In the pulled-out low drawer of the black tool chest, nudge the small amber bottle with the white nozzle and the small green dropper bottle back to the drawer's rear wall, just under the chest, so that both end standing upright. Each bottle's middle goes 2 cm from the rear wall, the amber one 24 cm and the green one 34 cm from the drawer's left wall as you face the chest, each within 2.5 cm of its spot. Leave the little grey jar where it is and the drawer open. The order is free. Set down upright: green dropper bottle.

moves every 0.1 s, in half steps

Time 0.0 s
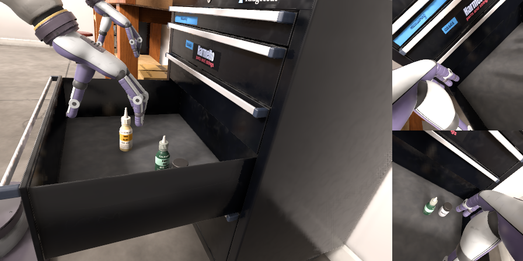C526 R461549358501600500599499517105t516488636i528615637m506616638r482616634 L437534458499600499401499484105t517512636i528385637m506384638r482384634

hold
Lt508496501i500496499m500499500
Lt540471501i501489495m500488499r500496499
Lt563438485i503473485m500473494r498484494
Lt554411463i504465476m500458482r497470485
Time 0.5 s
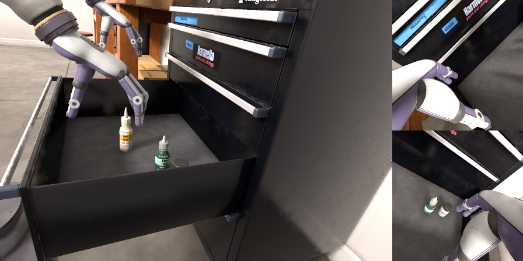C526 R461549358501600500599499517105t516488636i528615637m505616638r482616634 L437534458499600499401499484097t558485636i530372631m505371637r482378632

Lt510406449i504470475m500461477r497470483
Lt483435461i502483483m500479485r498478485
Lm500490491r499488490
Lt487490495m500495494r499490490
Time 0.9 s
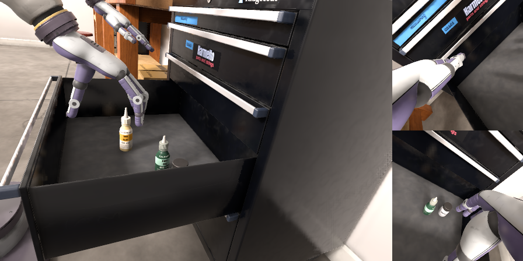C526 R461549358501600500599499517105t516488636i528615637m506616638r482616634 L437534458500600499401499484036t569391584i533342607m505334615r478346613

Lt492495499
Rt508504502i500504499m500501500 Li500500499
Rt541529501i502517492m500512499r500505499
Rt563562485i503527485m500527494r498516494 Lt499499499
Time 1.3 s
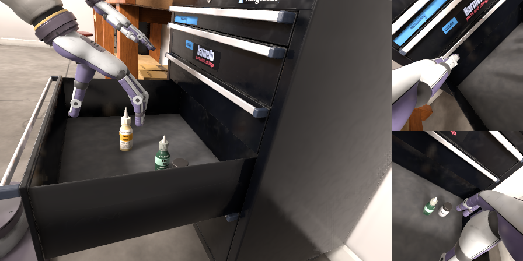C526 R461549358501600500599499517105t531495638i529621635m506619638r482617634 L437534458500600499401499484034t561386583i533342606m505330611r478339606

Rt554589463i504537472m500542482r497526488
Rt510594449i503526478m500539477r496535477
Rt483565461m500522484r497527480
Rt477532482i500502497m500511489r498514488
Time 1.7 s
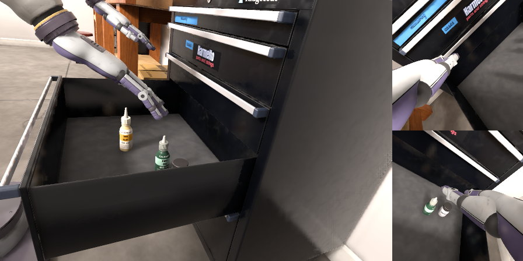C526 R461549358501600500599499516042t577602588i533656609m505665616r478654613 L437534458499600499401499484033t562386582i533342605m506330611r478339606

Rt487510495i500502497r499506493
Rt492505499m500503496
L495504490499500502500
Ri500501499 L486512473497500505500
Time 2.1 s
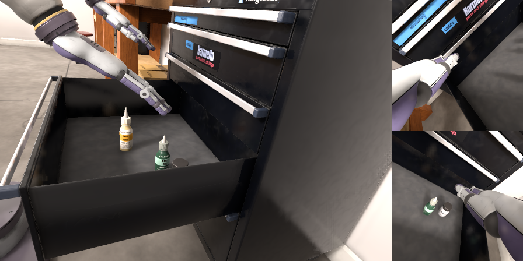C526 R461549358501600500599499517034t562613583i533658606m505670611r478660606 L437535457499600499401499484033t562386582i533342605m506330611r478339606

Rt499501499 L479522451492500509500
Rt501500499 L471530430488500511500
Rt501500499 L467534420489500514500
Rt500500499 L469534417488500516500
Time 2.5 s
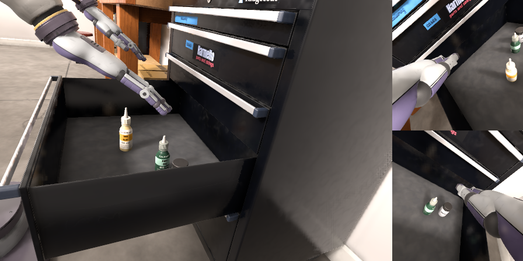C526 R461549358501600500599499517034t562614582i533659605m505670611r478660606 L430541443490599492402489484033t562386582i533342605m506330611r478339606

L472534416486500515500
L474536417487500513500
L477536417486500515500
L478536418486500515500
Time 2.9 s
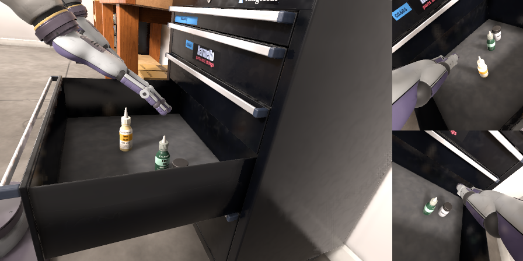C526 R461549358501600500599499517034t561614582i533659605m506670611r478660606 L424548424479596482404476486033t562386582i533342605m505330611r478339606

L482538420487500513500
L483540421487500513500
L488542422486500515500
L491544424486500515500
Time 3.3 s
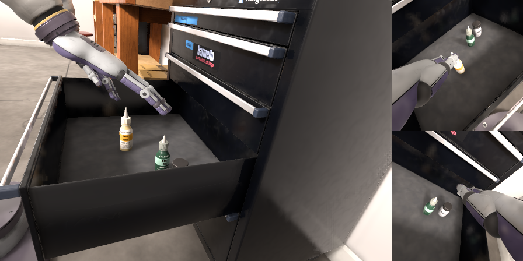C526 R461549358501600500599499517034t561614582i533659605m506670611r478660606 L420557406469591473407464488033t562386582i533342605m506330611r478339606

L493548425486500515500
L495554429487500513500
L502550444490500512500
L505540463492500509500
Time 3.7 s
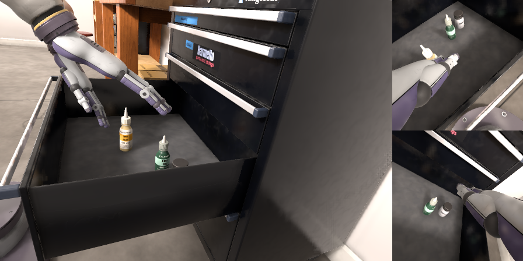C526 R461549358501600500599499517034t561614582i533659605m505670611r478660606 L418568391459584466412453492033t562386582i533342605m505330611r478339606

L506528480494500506500
hold
hold
hold
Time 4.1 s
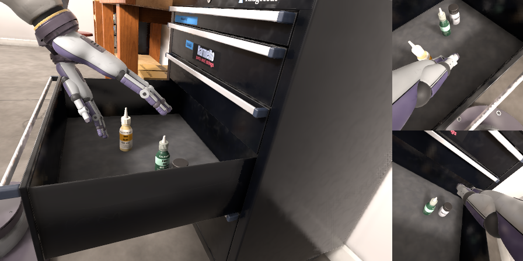C526 R461549358501600500599499517034t561614582i533659605m506670611r478660606 L419571389456582464413451493033t562386582i533342605m505330611r478339606

L502504501
L508522503
L516540508499500497500
L521544511501498494500
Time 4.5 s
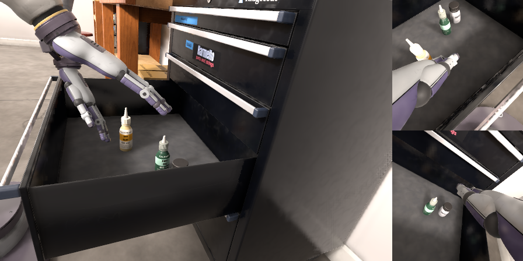C526 R461549358501600500599499517034t561614582i533659605m505670611r478660606 L421576389457582463413452494033t562386582i533342605m505330611r478339606

L520540513501498494500
L521530511503500492500
L521520511504500490500
L521514511505500489500
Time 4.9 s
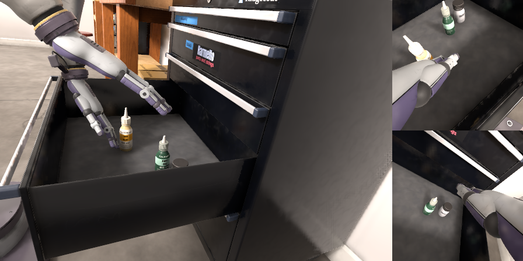C526 R461549358501600500599499517034t561614582i533659605m505670611r478660606 L426583392462585465410457492033t562386582i533342605m505330611r478339606

L523514512506498487500
L531516515507498485500
L536518518508498484500
L543520522507498481500
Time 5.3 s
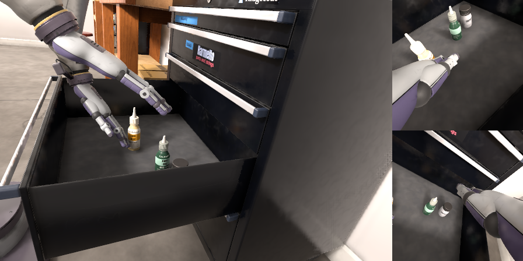C526 R461549358501600500599499517034t561614582i533659605m506670611r478660606 L433587395471590468406467490033t562386582i533342605m506330611r478339606

L549522524508498479500
L551522525510496480500
L551520525510496480500
L552520526509498482500
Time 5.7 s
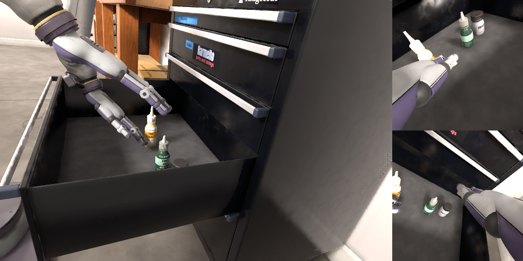C526 R461549358501600500599499517034t561614582i533659605m505670611r478660606 L445591401486596474403482486033t562386582i533342605m506330611r478339606

L552520526508498484500
L554518527508498484500
L554518527508498484500
L556516528507500485500
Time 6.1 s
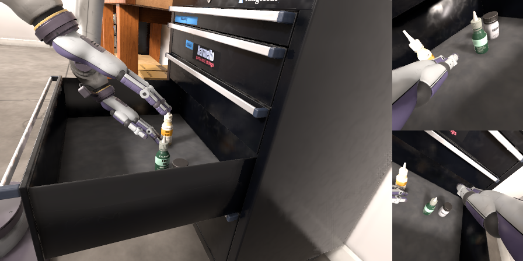C526 R461549358501600500599499517034t561614582i533659605m505670611r478660606 L457596407498598479401495484033t562386582i533342605m505330611r478339606

L552514526506500487500
L556512528505498489500
L553512529506498490500
L550508526505500492500
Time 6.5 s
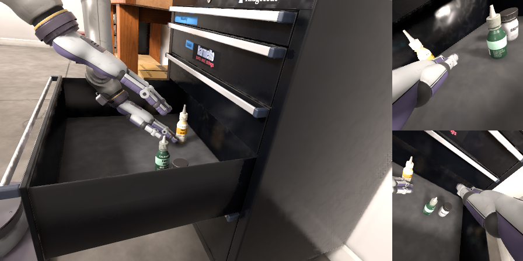C526 R461549358501600500599499517034t561614582i533659605m505670611r478660606 L469599413506598483401503484033t562386582i533342605m506330611r478339606

L544506523503500492500
L539504520
L530504516
L520502510501500498500
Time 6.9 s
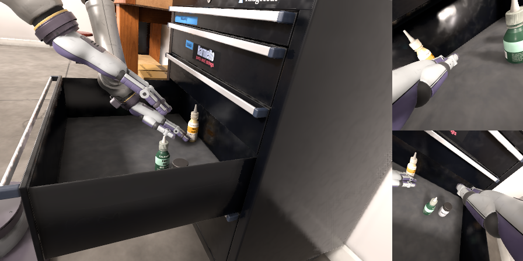C526 R461549358501600500599499517034t561614582i533659605m506670611r478660606 L478600418509598484402507484033t562386582i533342605m506330611r478339606

L513500506
hold
L502500501
hold
hold
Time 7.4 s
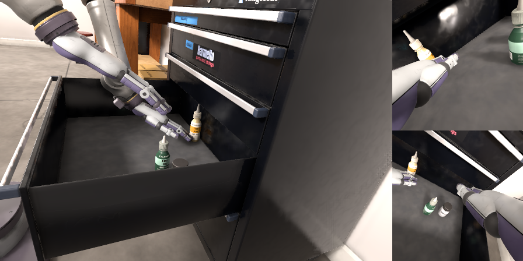C526 R461549358501600500599499517034t561614582i533659605m506670611r478660606 L480600418510598485402507484033t562386582i533342605m506330611r478339606

R492520502495498504500 L487482501
R483544504490494508500 L472462499
R477570507486490515500 L454440497
R472588506481488519500 L441426496
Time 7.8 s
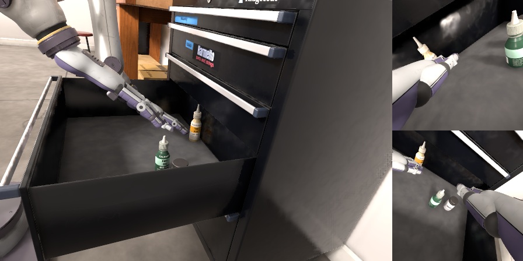C526 R458558358494600493598507520034t561614582i533659605m505670611r478660606 L474592418510598485402508484033t562386582i533342605m506330611r478339606

R469596509478486519500 L436418497
R469592511479486518500 L434418499
R478572509486488515500 L436420497
R484552507491492511500 L437422496
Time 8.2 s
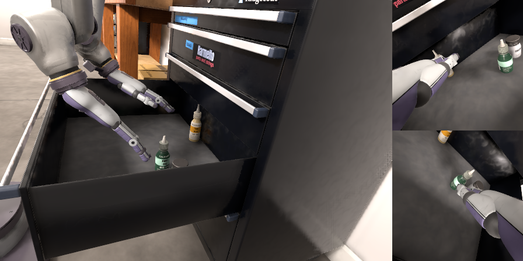C526 R451577360482596478593524528034t561614582i533659605m505670611r478660606 L460574418511598485402508483033t562386582i533342605m506330611r478339606

R491526504494496506500 L447434498
R498506503 L463456498
R502500501 L481478500
L493494500
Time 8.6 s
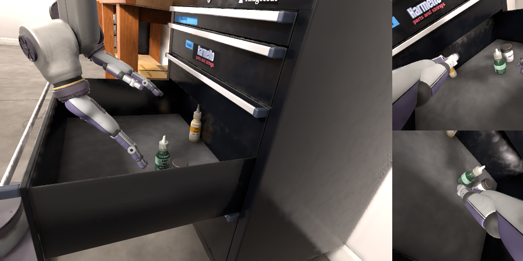C526 R450580360480595475592527529034t561614582i533659605m506670611r478660606 L451564417510598485402508484033t562386582i533342605m506330611r478339606

hold
hold
R508522510501500498500
R516542520
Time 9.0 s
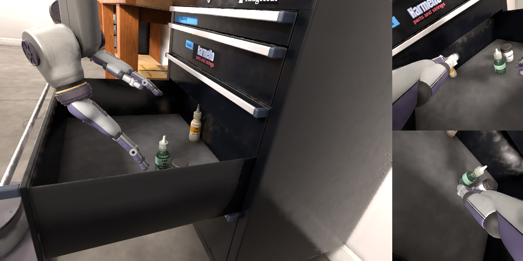C526 R451584362480595475592526529034t561614582i533659605m506670611r478660606 L451564417510598485402507484033t562386582i533342605m505330611r478339606

R522548525500500496500
R525542528501502494500
R522532525504502493500
R519520522505500492500
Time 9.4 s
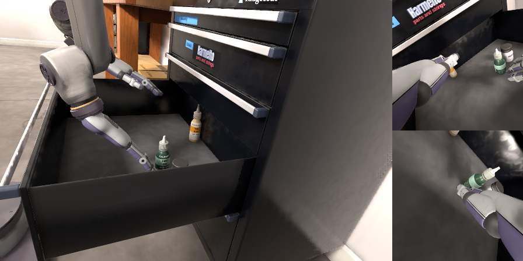C526 R456592367484596477593522528034t561614582i533659605m506670611r478660606 L451564417510598485402507484033t562386582i533342605m506330611r478339606

R520514517506496490500
R524512515507492488500
R527514517507488488500
R535516520510488488500
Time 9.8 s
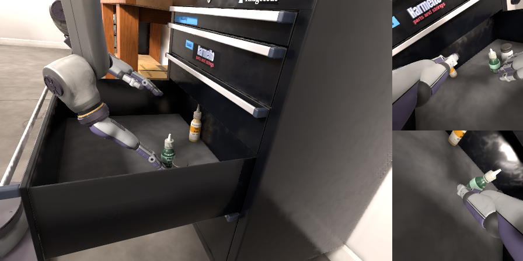C526 R461594370492598481593514534034t561614582i533659606m505670611r478660606 L451564417510598485402507484033t562386582i533342605m505330611r478339606

R543518522515488488500
R546518524516488486500
R547518527517490487500
R550516529516492489500
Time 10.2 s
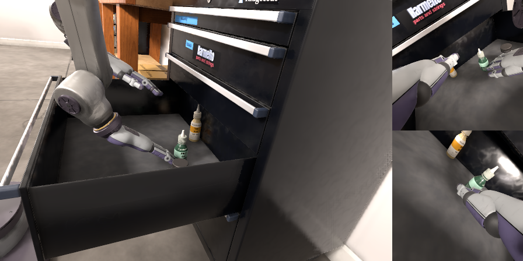C526 R473599377503600493590500544034t561614582i533659606m506670611r478660606 L451564417510598485402507484033t562386582i533342605m506330611r478339606

R552516530515494491500
R550514529515494491500
R549514531514496492500
R548512533511498493500
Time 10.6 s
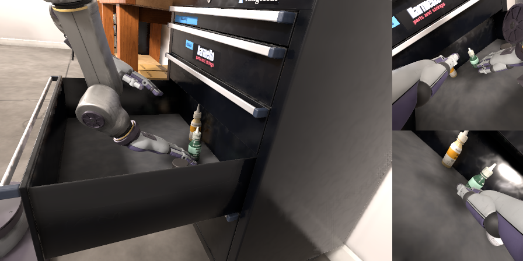C526 R484602384509600503588491547034t561614582i533659606m505670611r478660606 L451564417510598485402507484033t562386582i533342605m505330611r478339606

R545508533511500493500
R539506532509500494500
R533504526
R525502520502500497500
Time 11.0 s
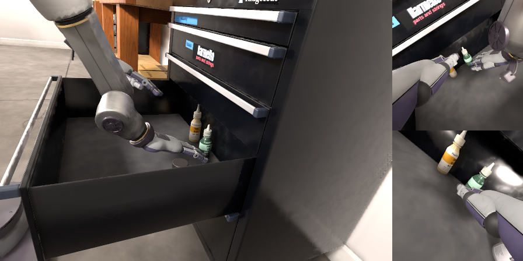C526 R493603391511599508587486547034t561614582i533659606m506670611r478660606 L451564417510598485402507484033t562386582i533342605m506330611r478339606

R517502515
R509502508
R507500504
hold
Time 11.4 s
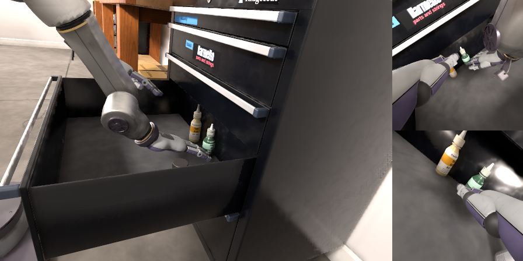C526 R495603392512599508587485547034t561614582i533659606m505670611r478660606 L451564417510598485402507484033t562386582i533342605m506330611r478339606

hold
hold
R488482493
R474462486
R462440478
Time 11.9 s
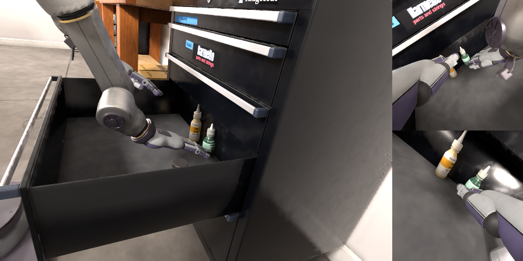C526 R492599391513599508587485546034t561614582i533659606m505670611r478660606 L451564417510598485402507484033t562386582i533342605m505330611r478339606

R450426471
R446418469
R442418468
R442416468
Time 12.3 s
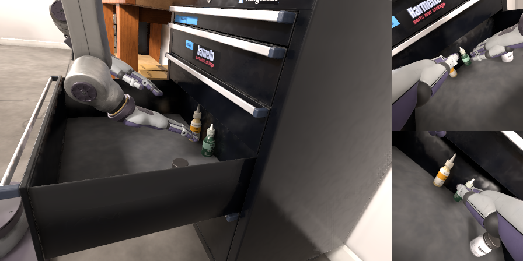C526 R480582384513599509587484546034t561614582i533659606m505670611r478660606 L451564417510598485402507484033t562386582i533342605m505330611r478339606

R445420468
R453432473
R467452481
R481472488
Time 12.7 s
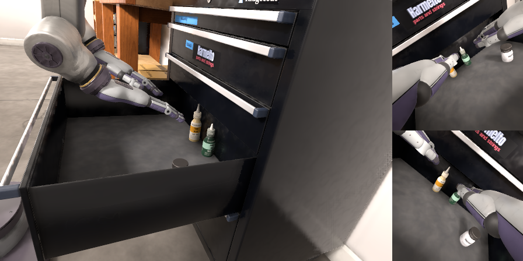C526 R470568379513599509587484546034t561614582i533659606m506670611r478660606 L451564417510598485402507484033t562386582i533342605m505330611r478339606

hold
hold
hold
hold
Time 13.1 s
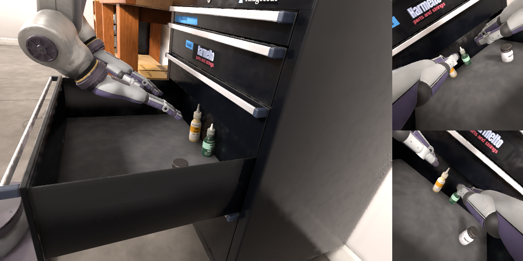C526 R469566378512599508587485547034t561614582i533659606m506670611r478660606 L451564417510598485402507484033t562386582i533342605m505330611r478339606

hold
hold
hold
hold
